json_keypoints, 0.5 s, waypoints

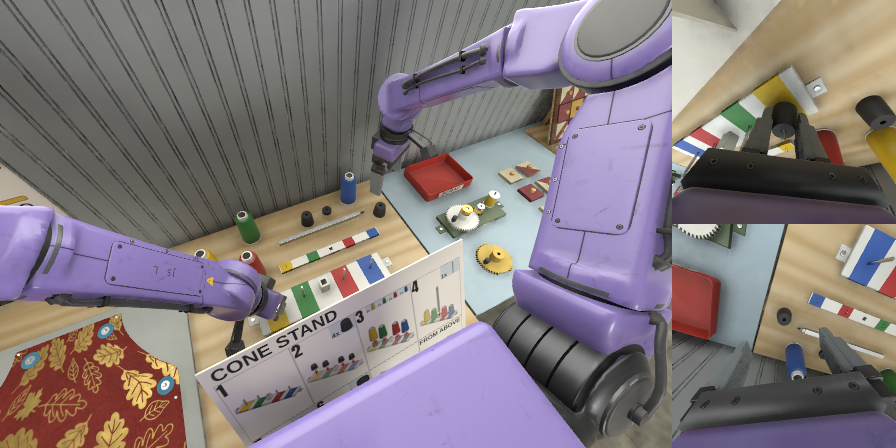R 520 -359 144, 0 0 -100, -50 87 0, 94. L 369 7 42, 18 -18 -97, 71 70 0, 33. Base. Head -25 54. Camera 117 -31 636, 53 -25 -81, -42 -91 0
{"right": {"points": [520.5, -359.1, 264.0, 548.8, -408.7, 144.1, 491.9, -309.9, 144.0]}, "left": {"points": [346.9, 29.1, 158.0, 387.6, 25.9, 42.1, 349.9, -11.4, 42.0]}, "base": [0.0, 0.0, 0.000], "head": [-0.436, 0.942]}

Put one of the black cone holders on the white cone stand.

{"right": {"points": [521.4, -359.0, 263.8, 549.3, -408.5, 143.7, 492.6, -309.6, 143.8]}, "left": {"points": [346.8, 29.0, 150.0, 384.1, 22.4, 34.1, 353.4, -7.9, 34.0]}}
